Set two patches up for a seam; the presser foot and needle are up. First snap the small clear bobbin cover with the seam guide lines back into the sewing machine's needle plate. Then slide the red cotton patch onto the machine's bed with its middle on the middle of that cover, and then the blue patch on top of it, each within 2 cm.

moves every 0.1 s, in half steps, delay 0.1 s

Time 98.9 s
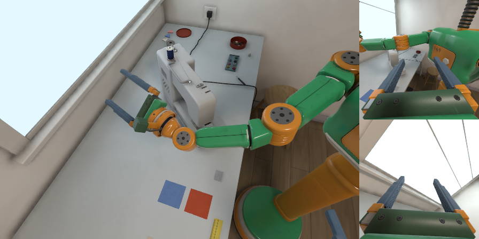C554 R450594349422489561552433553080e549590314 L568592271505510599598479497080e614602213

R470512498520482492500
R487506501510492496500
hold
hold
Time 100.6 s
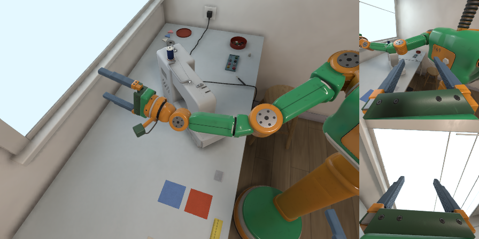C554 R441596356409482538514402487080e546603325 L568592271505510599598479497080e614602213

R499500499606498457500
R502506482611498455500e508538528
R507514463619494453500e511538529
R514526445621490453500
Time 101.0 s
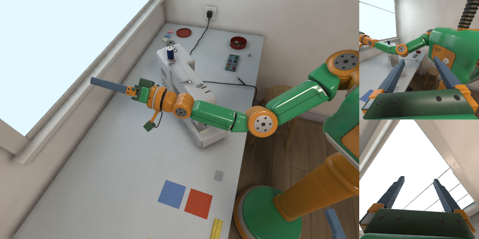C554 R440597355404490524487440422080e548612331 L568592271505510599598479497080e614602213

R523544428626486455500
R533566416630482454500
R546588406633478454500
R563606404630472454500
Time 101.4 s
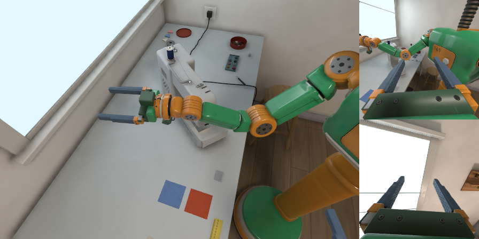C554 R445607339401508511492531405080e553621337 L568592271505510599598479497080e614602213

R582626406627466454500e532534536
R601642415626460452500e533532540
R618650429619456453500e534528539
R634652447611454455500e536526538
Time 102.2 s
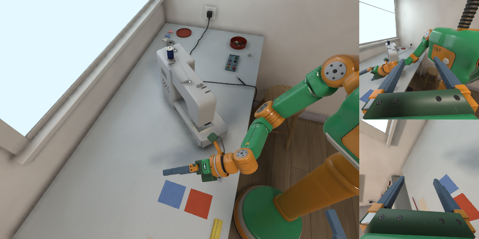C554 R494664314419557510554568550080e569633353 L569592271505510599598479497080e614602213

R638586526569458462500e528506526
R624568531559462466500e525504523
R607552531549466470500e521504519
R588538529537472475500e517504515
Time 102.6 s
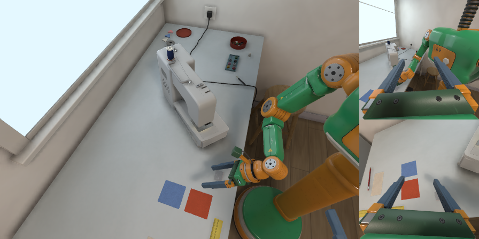C554 R523681319431570518544521587080e575634358 L569592271505510599598479497080e614602213

R562524524527482482500e510502510
R538514516517490489500
R515506507509496495500
hold
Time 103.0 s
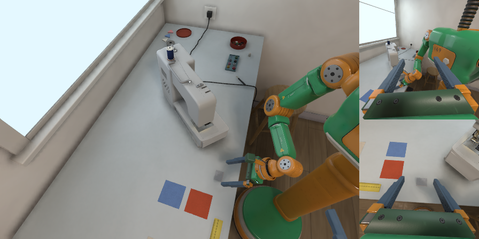C554 R534685323436574522534501594080e577634360 L569592271505510599598479497080e614602213

hold
hold
R500504503499500501478
R494524508
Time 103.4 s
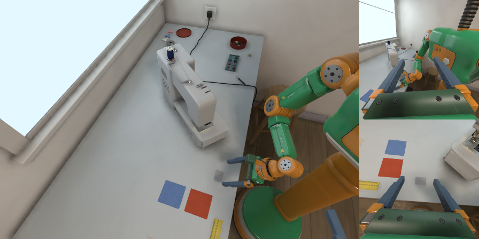C554 R534685323437574523533500594080e577634360 L568592271505510599598479497080e614602213

R487546515
R484556518499500501500
R485554517
R491544511499500501500
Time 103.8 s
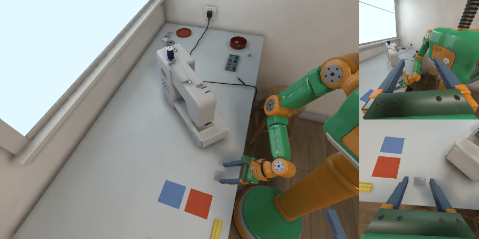C554 R532693326436574522533500594058e577634360 L569592271505510599598479497080e614602213

R497534506
R501520501
hold
hold
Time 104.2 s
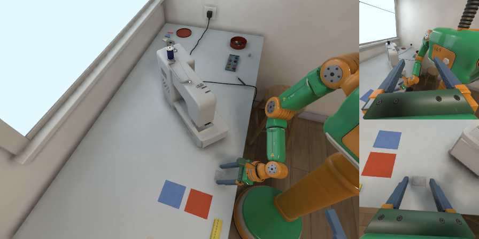C554 R531701327436573522533501594058e578635358 L569592271505510599598479497080e614602213

hold
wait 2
R501502501
R503506500
R503508500
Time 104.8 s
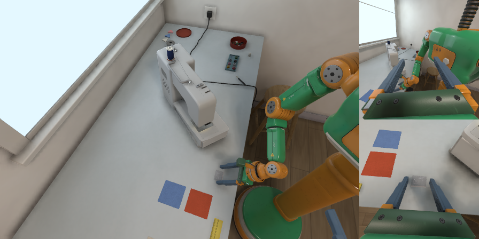C554 R531701327436573522533501594058e578635359 L569592271505510599598479497080e614602213

R501508501
R501508501
R501508501
R501500501
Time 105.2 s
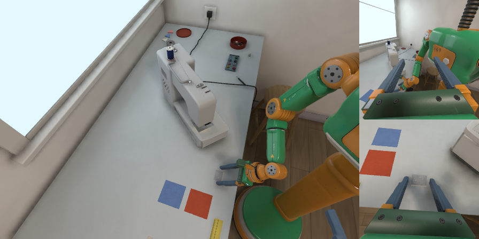C554 R531703327435573522533501594058e578635357 L569592271505510599598479497080e614602213

hold
hold
hold
hold
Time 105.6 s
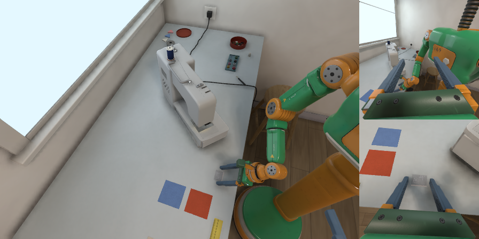C554 R531703327436573522533501594058e578635358 L569592271505510599598479497080e614602213

hold
R501500501500500500492
hold
R501502501500500500489
hold
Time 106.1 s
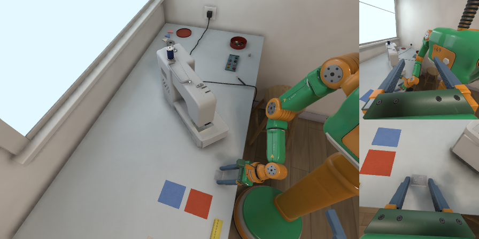C554 R531703327436573522533501594044e578635358 L569592271505510599598479497080e614602213

hold
hold
R503460503500490500500
R504420507500480500500
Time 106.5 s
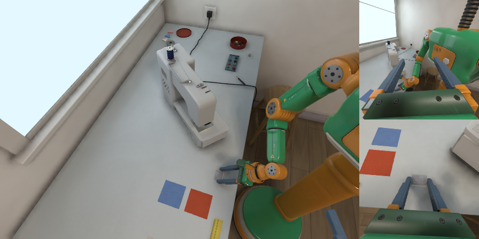C554 R531702327436573522533500594044e578635357 L569592271505510599598479497080e614602213

R508416523500474500500
R513436537500470503500
R519454549500466503500
R523466556501464501500
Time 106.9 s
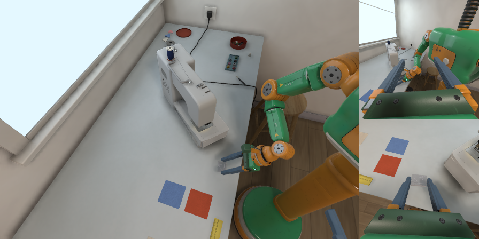C554 R533686332433573507512501599044e576628373 L569592271505509599598479497080e614602213

R525474559501464501500
R527476560501464501500
R527476560501466501500
R525476559501466501500
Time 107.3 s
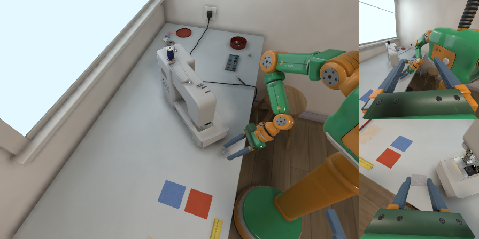C554 R538680344432573490486501599044e574611390 L568592271505509599598479497080e614602213

R520480556503466500500
R511486558501470499500
R494492575501488499500
R477498591500504500500
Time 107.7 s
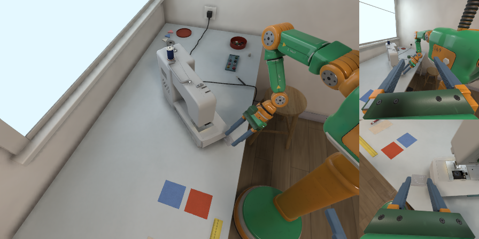C554 R540676358437573475464501593044e570588396 L568592271505510599598479497080e614602213

R464502592501500501500
R460508588501484501500
R461510578501482501500
R463512568503486500500
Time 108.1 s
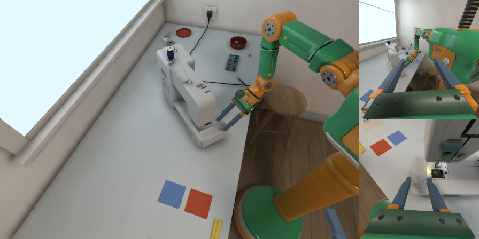C554 R533677374438573471458502591044e569583396 L568592271505510599598479497080e614602213

R465512556
R465512547
R477508528
hold
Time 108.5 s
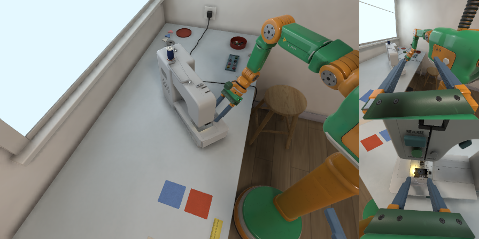C554 R525680386440574469454501589044e570586396 L568592272505510599598479497080e614602213

hold
hold
hold
hold
hold
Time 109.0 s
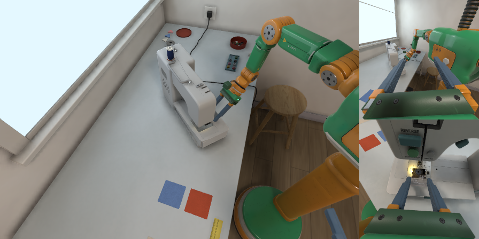C554 R525680386440573469455501589044e570587396 L568592271505510599598479497080e614602213

hold
R503498497
hold
R503498497
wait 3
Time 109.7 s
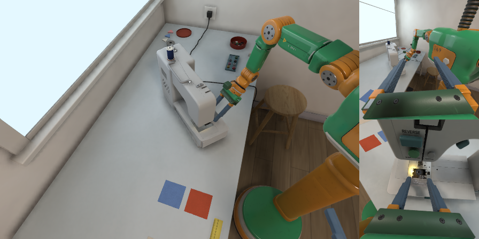C554 R525680385440573469455501589044e570586396 L568592271505510599598479497080e614602213

R497500497
R494500494
R492500494
R492500494
R492500494
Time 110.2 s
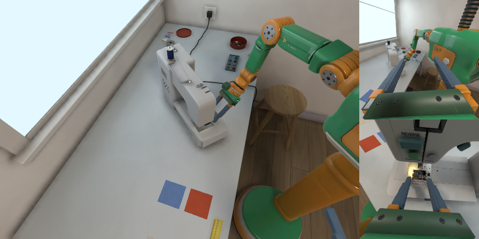C554 R524680385440573469455501589044e570587396 L568592271505510599598479497080e614602213

R492500494
R494500494
R493500493
R493500493
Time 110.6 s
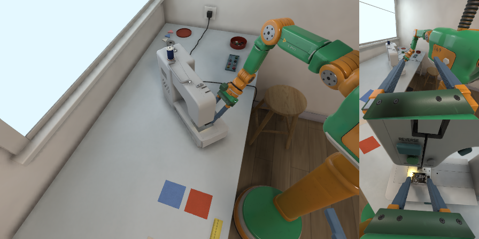C554 R522680384440573469455501589044e570587396 L568592271505510599598479497080e614602213

R493502496
R496504496
R497506497
R501506499
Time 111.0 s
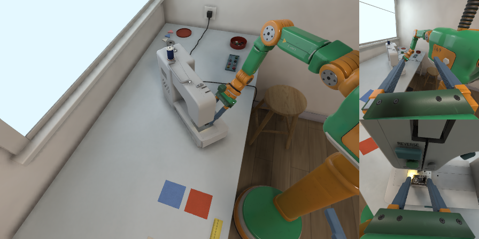C554 R520681383440573469455501589044e570588396 L568592271505510599598479497080e614602213

R501508499
R503508497
R501498499
hold
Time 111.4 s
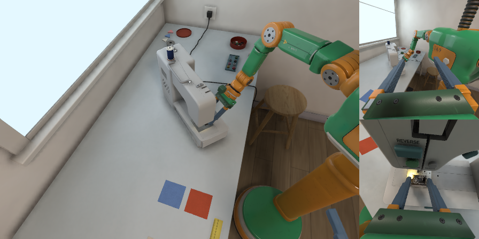C554 R520681383438573469455500589044e570590396 L569592271505510599598479497080e614602213

hold
hold
hold
hold
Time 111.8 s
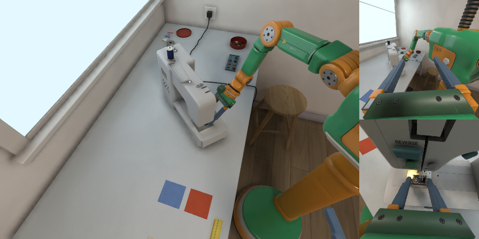C554 R520681383440574469455501589044e570589396 L568592272505510599598479497080e614602213

R503500497500500500510
R503500497500500500507
hold
hold
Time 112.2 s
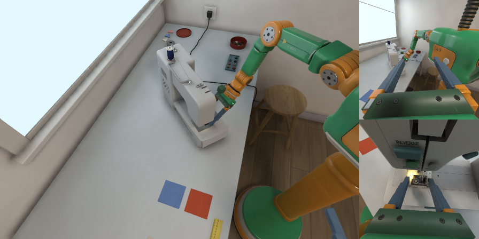C554 R520681383440573469455501589051e570589396 L568592271505510599598479497080e614602213

R503498500
R503494500
R503490500
R501490499
hold
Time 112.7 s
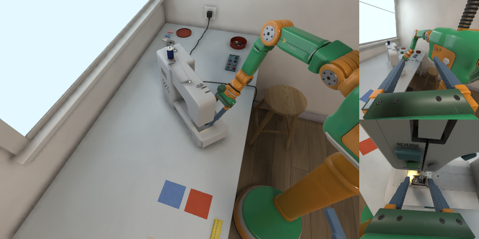C554 R520680383440574469455501589051e569587396 L568592271505510599598479497080e614602213

hold
R501498499500498500462
hold
hold
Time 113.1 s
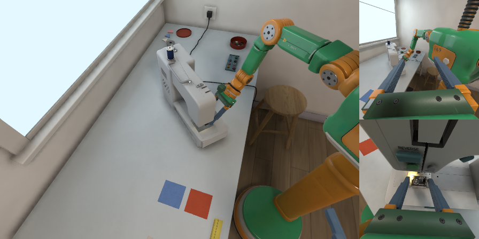C554 R520680383440574469455501589050e569587396 L568592271505510599598479497080e614602213

hold
hold
R501504499
R500510497
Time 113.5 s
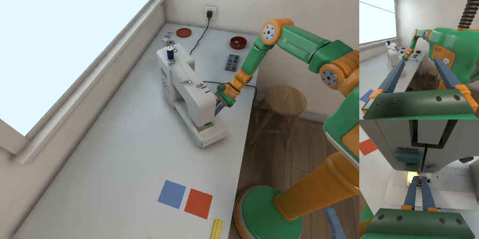C554 R520680383440574469454501589013e570588396 L568592271505510599598479497080e614602213

R500512497
R501510499
R504514499
R503518500
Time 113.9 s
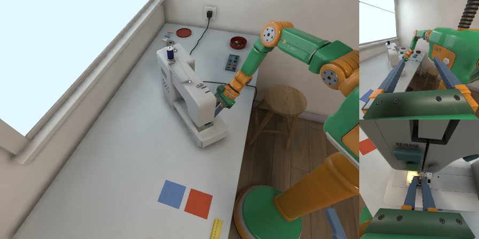C554 R519681382439573468454500589013e570590396 L569592271505510599598479497080e614602213

R503524500
R501528499
R501532499
R501532499500500494500
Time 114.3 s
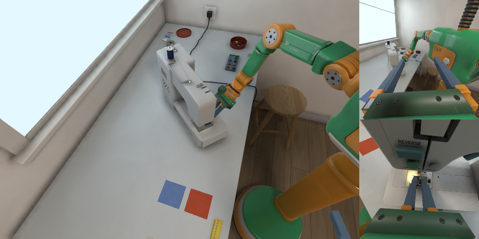C554 R519681382438572469454500589013e570591396 L570592271505509599598480497080e614602213

R501532499
R501532499
hold
hold
